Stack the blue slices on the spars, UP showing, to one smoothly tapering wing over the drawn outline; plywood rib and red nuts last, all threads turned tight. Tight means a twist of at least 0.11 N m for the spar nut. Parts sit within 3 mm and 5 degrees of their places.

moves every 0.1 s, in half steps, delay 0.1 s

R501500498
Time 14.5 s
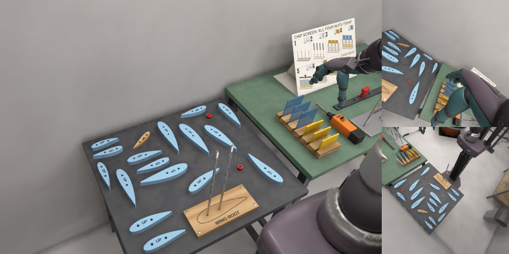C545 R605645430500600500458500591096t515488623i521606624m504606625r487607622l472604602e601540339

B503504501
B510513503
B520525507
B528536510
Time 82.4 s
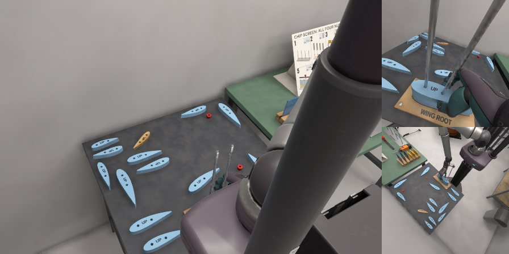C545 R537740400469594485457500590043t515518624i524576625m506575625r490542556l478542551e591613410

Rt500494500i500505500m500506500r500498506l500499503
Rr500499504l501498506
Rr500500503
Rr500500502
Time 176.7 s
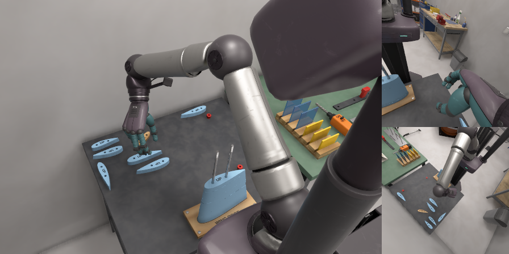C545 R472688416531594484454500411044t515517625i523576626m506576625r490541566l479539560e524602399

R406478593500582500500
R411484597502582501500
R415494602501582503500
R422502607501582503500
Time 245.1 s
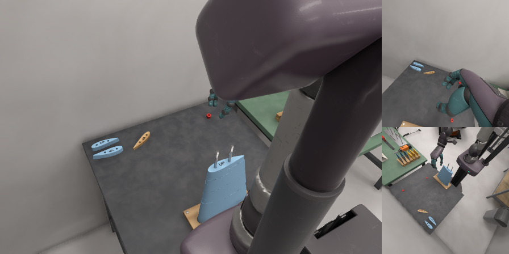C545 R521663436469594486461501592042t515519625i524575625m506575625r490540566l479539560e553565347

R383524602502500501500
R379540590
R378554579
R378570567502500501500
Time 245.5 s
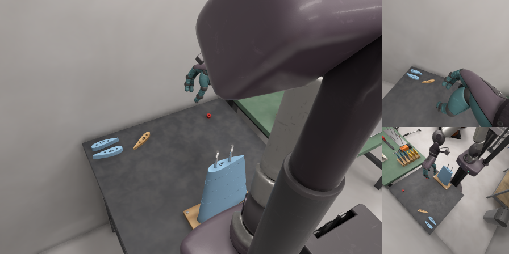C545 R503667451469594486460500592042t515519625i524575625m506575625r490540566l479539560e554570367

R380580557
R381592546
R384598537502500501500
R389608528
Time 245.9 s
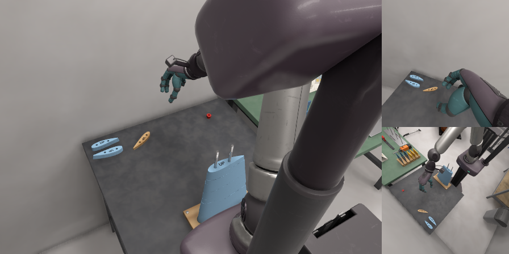C545 R480682462469594486460500592042t515519625i524575625m506575625r490540566l479539560e545580385

R393612523
R397620516500500500500
R404624510
R410630505
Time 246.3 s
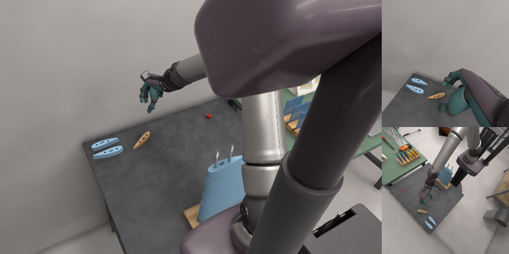C545 R464699465469594486459500591042t515519625i524575625m506575625r490540566l479539560e533593398

R413632500502500501500
R418636498
R423638497
R429640499
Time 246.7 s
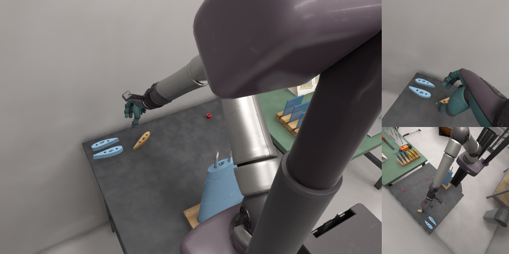C545 R449720466469594486459500591042t515519625i524575625m506575625r490540566l479539560e521611408

R434640501
R444630502
R454614504
R467590504
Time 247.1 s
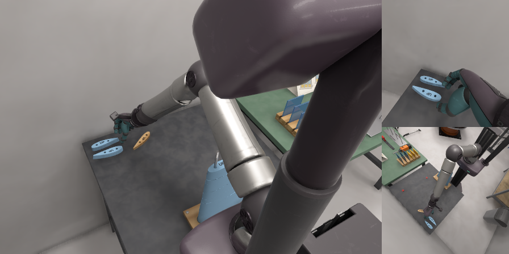C545 R437743467469594486459500591042t515519625i524575625m506575625r490540566l479539560e511631412

R477566505
R489538502
hold
R501504498
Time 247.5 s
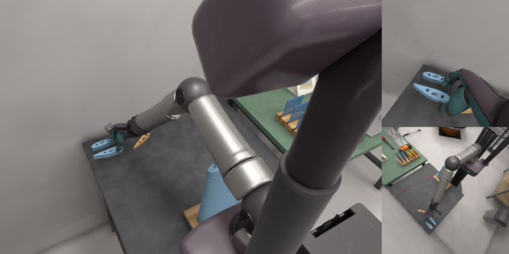C545 R433754468469594486459500591042t515519625i524575625m506575625r490540566l479539560e508640412

hold
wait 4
R503496499
hold
hold
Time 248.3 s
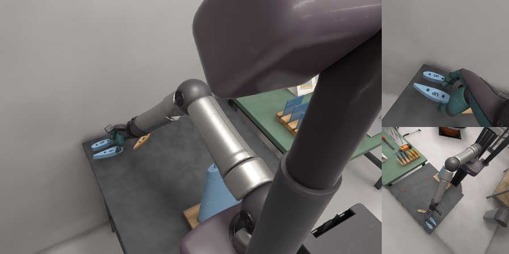C545 R433754467469594487459500591042t515519625i524575625m506575625r490540566l479539560e508640412

hold
R502518501t500502500
R503534503t501507499i500498500m500497499r500500499l500500499
R503538503t500502500i500497500m500497500r500499500l501500500
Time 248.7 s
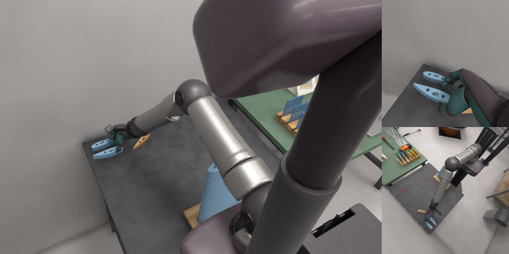C545 R433757468469594486459500591037t515522624i524575625m506574625r490540566l478539559e508643412

R504524501t500508498i500496499m500496499r500500499l500500499
R502510501t500498500i500498500m500499500r500500501l501500500
R503502499t500498500
hold
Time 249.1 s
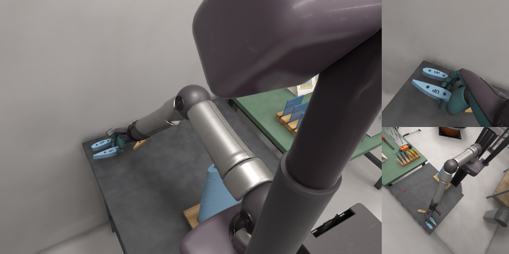C545 R433759468469594486459500591034t515523624i524572625m506572625r490540566l479539559e508646413

hold
Rt500511500i500489500m500489500
hold
Rt500512500i500489500m500488500
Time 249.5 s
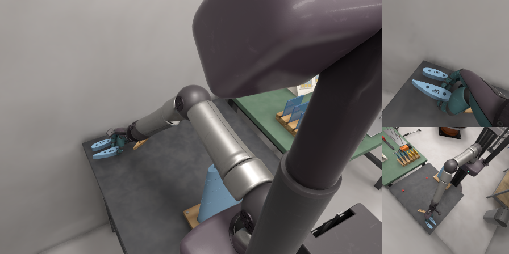C545 R433759468469594487459500591023t515527625i524565626m507565626r490540566l479539559e508646413

Rt500504498i499500499m500500499r500500499
Rt501513495i499497498m499498497r500500497l500501498
Rt502522492i498493496m499494495l500500497
R503486499i499490497m499491496r500500497
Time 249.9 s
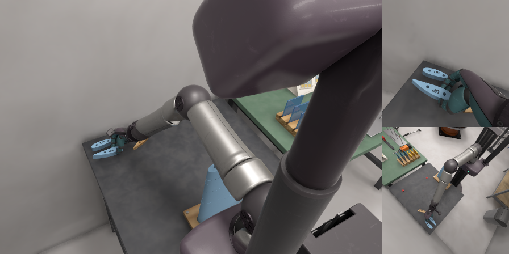C545 R433759468469594486459500591021t515530623i523566625m506566624r490540564l479539557e508646413

R503464499i499488497m500489497r500500497l501500497
R505436497500498500500t502519494m500490497r500500497
R511416491500492500500r500500497l501501498
R518396483500478500500r500500497l500500498
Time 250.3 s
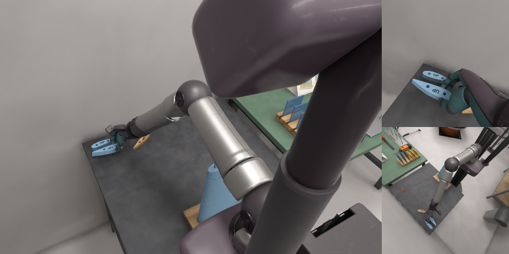C545 R433751467469594486458499591021t515529624i524565625m506565625r490540561l479539555e509638412

R527380475498458499500
R533370471498440499500r500501497l500500498
R537372466500428500500e594434510
R541380461499420502500e587448506
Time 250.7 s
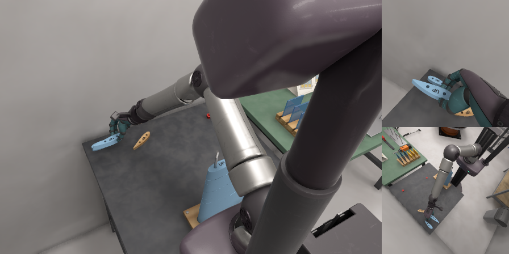C545 R438731463475594478434500575021t515529624i524565625m506565625r490541558l479540552e522624414

R546386456499418502500r499501499l500501499e573456501
R552390452497416501500e561466500
R557396450498416499500e552470496
R563402445498416499500r500501499l500501499
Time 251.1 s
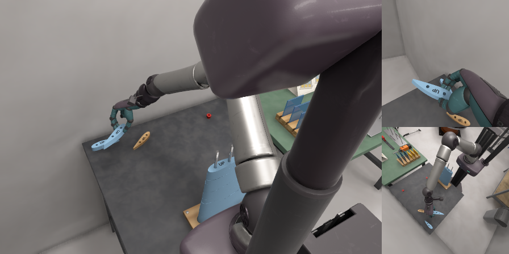C545 R446713455487594469407500537021t515529624i524565625m506565625r490541557l479541552e534616414

R568406443498418499500
R572412438498418499500
R576418437498418499500
R579422436498416499500
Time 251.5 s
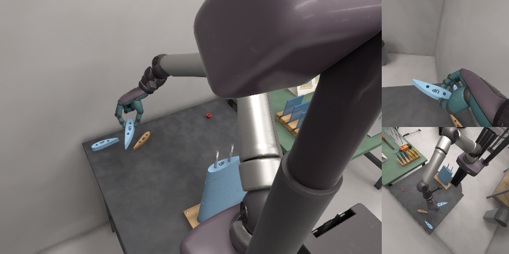C545 R458698445503594467400500491021t515529624i524565625m506565625r490542556l478541551e540611412

R583426435498416499500
R586430434498416499500
R588432433498418499500
R589434431498418499500
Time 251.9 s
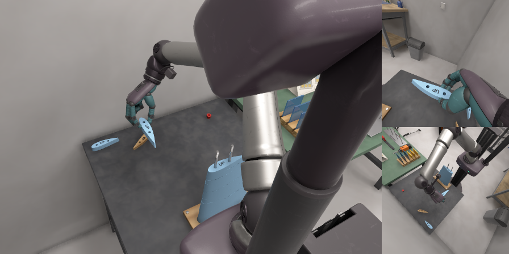C545 R473686434518594472416500446021t515529624i524565625m506565625r490542556l478541551e543606409

R589436429498418499500
R590438427499416497500
R591438425499416497500
R589440424499418497500
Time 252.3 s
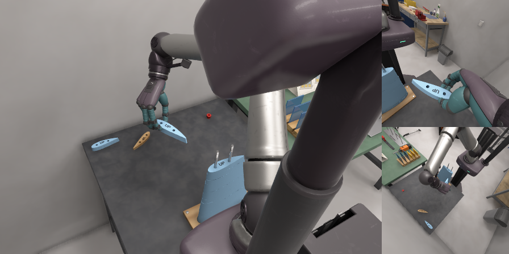C545 R490675421530594486455501410021t515529624i524565625m506565625r490542556l478541551e546597403

R589442422499418497500
R591446419499418497500
R591450417499418497500
R591454410499418497500
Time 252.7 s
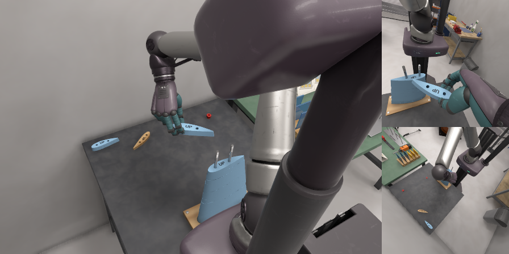C545 R503667410534594500495501400021t515529624i524565625m506565625r490542556l478541551e550586393

R591462406499418497500
R589474403498428499500
R584490406496444499500
R572504419497462497500
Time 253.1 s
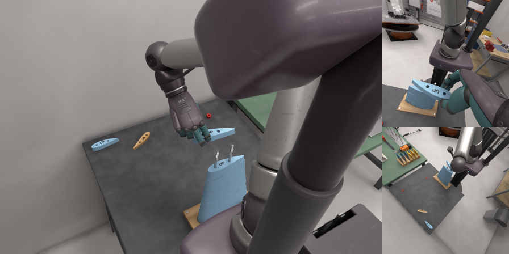C545 R519662394531594514539501408021t515529624i524565625m506565625r490542556l478541551e556574375

R555514438499478497500
R537514460
hold
R510504491
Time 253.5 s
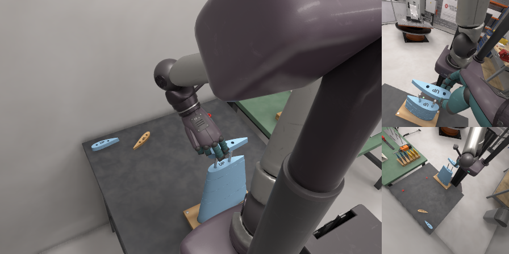C545 R525664387531594516546501411021t515529624i524565625m506565625r490542556l478541551e557570365

hold
hold
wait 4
R504502518498498499500
R507504534496498499500
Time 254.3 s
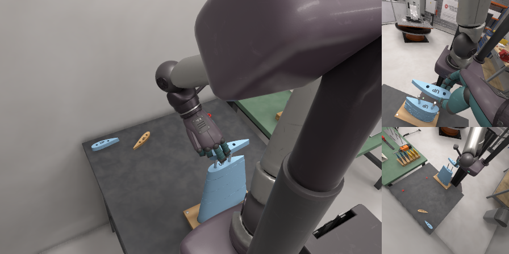C545 R525664388531594516546500411021t515529624i524565625m506565625r490542556l478541551e557570366

R508506539494498498500
R505508529
R504508514
R501508504
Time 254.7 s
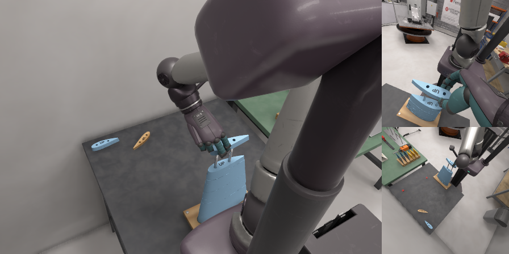C545 R526666393531594514546497411021t515529624i524565625m506565625r490542556l478541551e558573372

R501508498
R501510498
R503510499i498488496r500501500
R503510499
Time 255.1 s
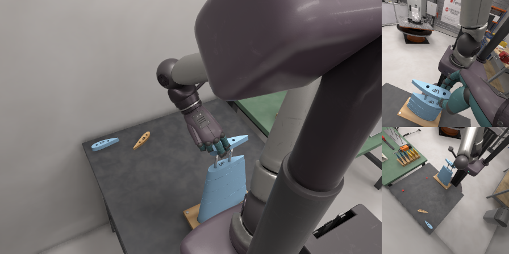C545 R525667393532594514546497411021t515529624i524565625m506565625r490542556l478541551e558574374

hold
R503504499
hold
hold
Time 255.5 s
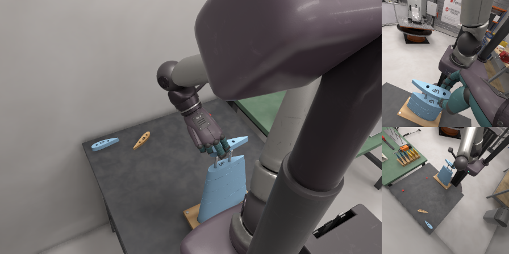C545 R525668393531594514546497411021t515529624i524565625m506565625r490543556l478541551e558574374

hold
R504524501
R503544505
R503540503
R502520501
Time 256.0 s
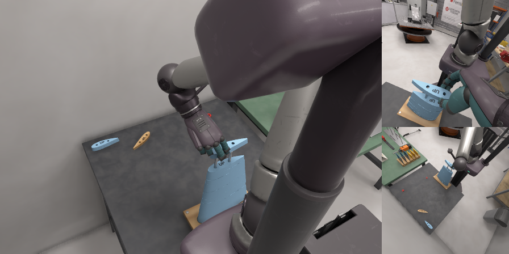C545 R526674394532594513546497411021t515529624i524565625m506565625r490543556l478541551e558577378

R501504492
R498502487
R496502492
R497500503
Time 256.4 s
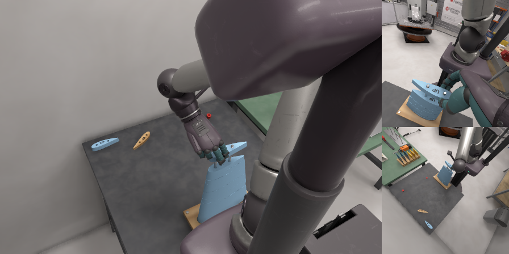C545 R525674393532594514546497411021t516529624i524565625m506564625r490543556l478541551e557577378

R506500502
R511500498
R509502497
R501506498
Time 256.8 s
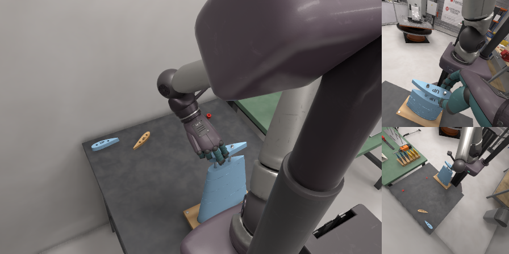C545 R526674393531594514546497412021t515529624i524564625m506564625r490543556l478541551e558577378

hold
hold
hold
R501500498
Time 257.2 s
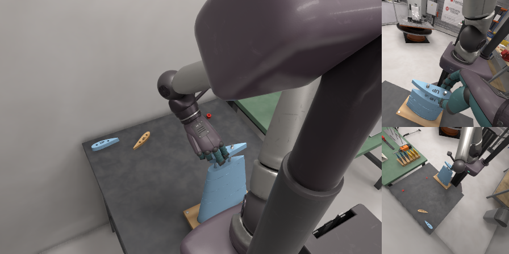C545 R526675393531594514546497411021t515529624i524564625m506564625r490543556l478541551e557577379

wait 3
R503502499t502521493i498490497
R503518499
R501534498
R501546498
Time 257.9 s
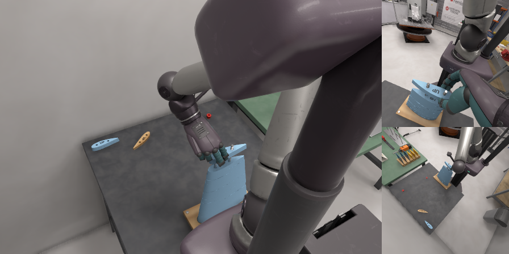C545 R525679393531594514546497411021t515529624i523565625m506564625r490543556l478541551e557578381

R501548498
R503538497
R503526497
hold
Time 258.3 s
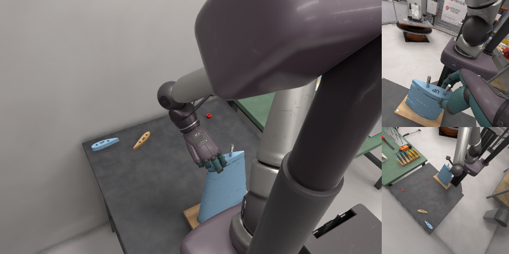C545 R526685393532594514546497411021t515529624i523565625m506564625r490543556l478541551e556582386

R501506498
R501502498
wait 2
Rt501511497i499495498m500496498
R503498499t500501500i500499500m500499500
Rt500498500i500502500m500502500
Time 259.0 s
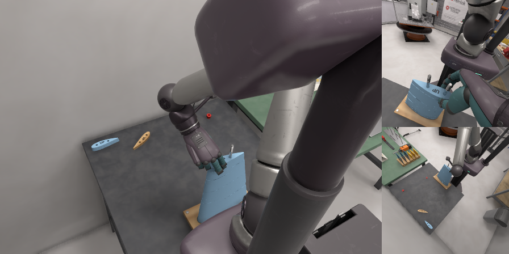C545 R526685393531594514546497411023t515528624i523566625m506565625r490543556l478541551e556582387

Rt500496500i500504500m500504500
Rt500494500i500506500m500506500r500499502l500499501
Rt500494500m500506500r500498504l500498505
Rt500497500m500503500r500499503
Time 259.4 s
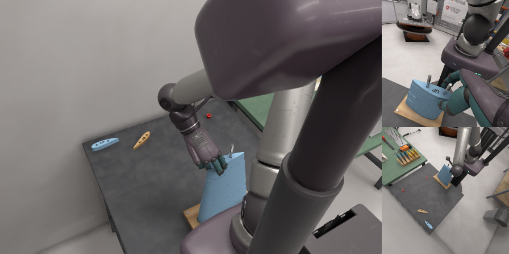C545 R526685393531594514546497411034t515523624i523571625m506571625r490542558l478540552e556582387

Rr500499506
R484492499501502503500r500499505
R456480500503508503500l501500502
R422478512505522504500r500500502
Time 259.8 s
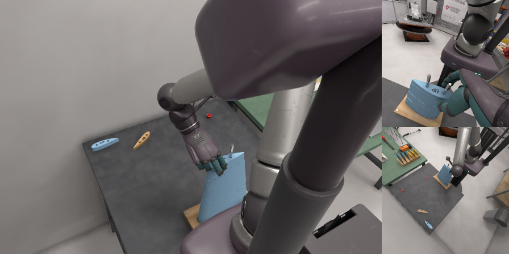C545 R523684393531594514545498411035t515522624i523572625m506572625r490540564l478539556e555582387

R398486533504542501500r500500502
R391502554502560501500l500500502
R396518571500574500500
R407530576500578500500l500500502
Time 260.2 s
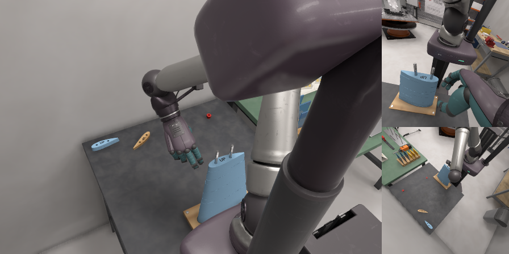C545 R505684400533594506517500401036t515522624i524572625m506572625r490540566l479539558e548589396

R416540579500582500500
R423546579500582500500
R426552581502582501500
R430556582502582501500
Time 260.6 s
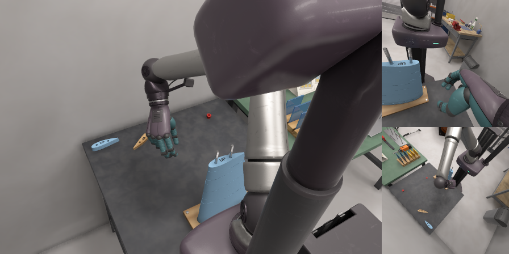C545 R490692415532594487464500407036t515522624i524572625m506572625r490540566l479539559e544600405

R435562581502582501500
R437564582501582503500
R439566581501582503500
R440568579501582503500
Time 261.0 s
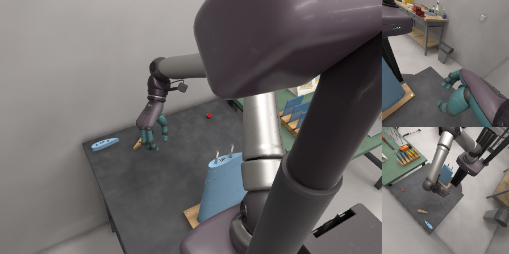C545 R478703428523594474426500433036t515522624i524572625m506572625r490540566l479539559e542611412

R440570577502582501500
R440570577502582501500
R441570575502582501500
R441570575502582501500
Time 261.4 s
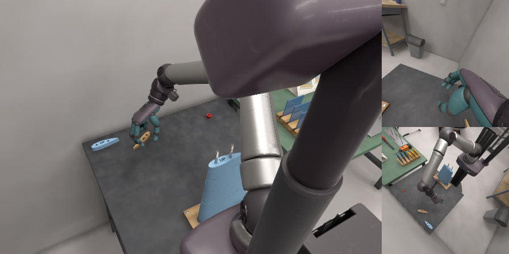C545 R467715441509594466403500474036t515522624i524572625m506572625r490540566l479539559e542619416

R440570573502582501500
R437570569502582501500
R435570567504582501500
R434570564504584501500
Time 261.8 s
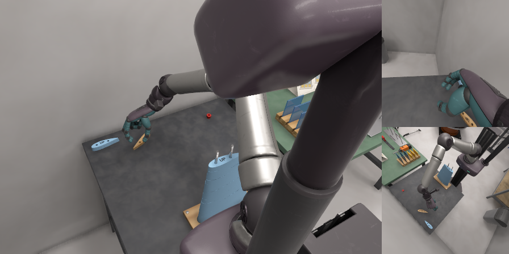C545 R457725451495594465401501515035t515522624i523572625m506572625r490540566l479539560e539626418

R432568564502584501500
R428566562502584501500
R425566559502582501500
R421566558503582499500
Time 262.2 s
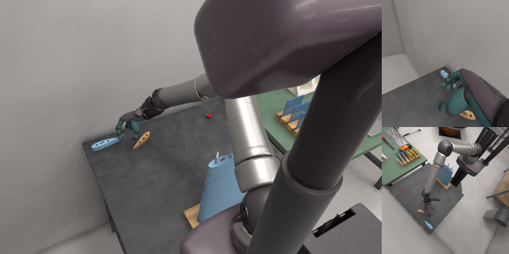C545 R442738463478594472423501564035t515522624i523572625m506572625r490540566l479539560e529632418

R420568557503582499500
R420564557503574499500
R422560556504560499500
R431550549504540501500
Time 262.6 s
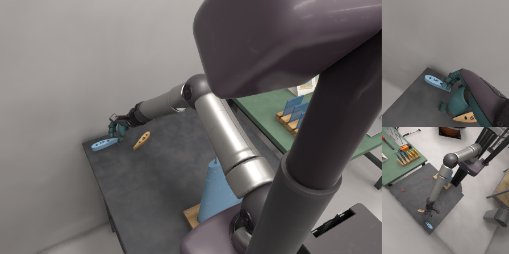C545 R430748472471594482451502587035t515522624i523572625m506572625r490540566l479539560e507640411

R443538538504522501500
R463526523
hold
R495504503502502501500
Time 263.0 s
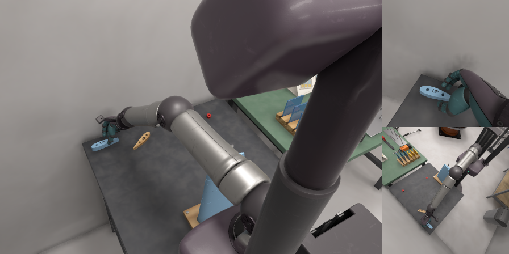C545 R422754478469594485460501592035t515522624i523572625m506572625r490540566l479539560e495652405

R500498500502502501500
hold
hold
R503518503
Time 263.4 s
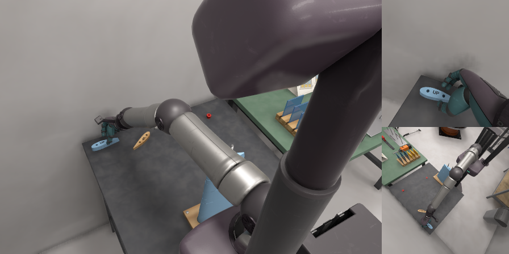C545 R422754478468594486460500592035t515522624i523572625m506572625r490540566l479539560e495652405

R504536508501502498500t501505500i500497500m500498500r500500499
R504540508t500503500m500497500r499500500
R501524504t501507499i500496499m500497499r500500499l500500499
R502508501t500499500i501500500m500501500r500500501l501500500
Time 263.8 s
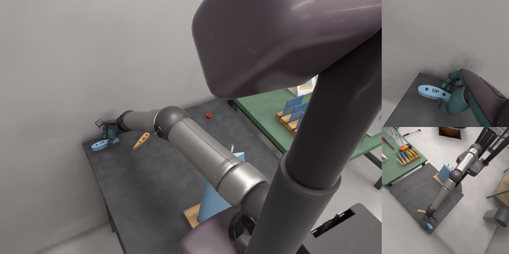C545 R422760479469594487461500592027t515527624i523569625m506569624r490540565l478539559e494659404

R503502499t500506499i500497500m500497500r500500499l500500499
Rt500497501i500502501m500501501r500500501l500500501
Rt500504500i499498500m500498500r500500499l500500499
Rt500496501i500501500m500501500r500500501l500500501
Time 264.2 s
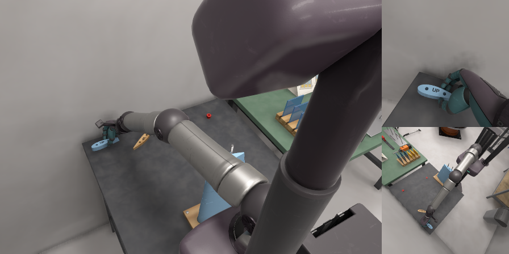C545 R422760479469594487461500592026t515528624i523568625m506569625r490540565l479539559e494660404

hold
Rt500503500i500495500m500496500
Ri500495500
Ri500495500
Rt500504500i500495500m500496500
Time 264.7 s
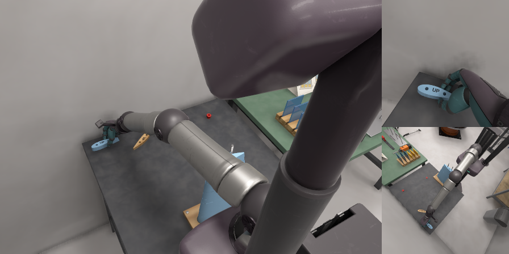C545 R422760479469594487461500592021t515529624i524565625m506565625r490540566l478539560e494660404

Rt500498500i500499500m500496500
Rm500496500
Rt500505499i500497499m500499499l501500499
Rt501514497i499492498m500496498r500500497l501500498
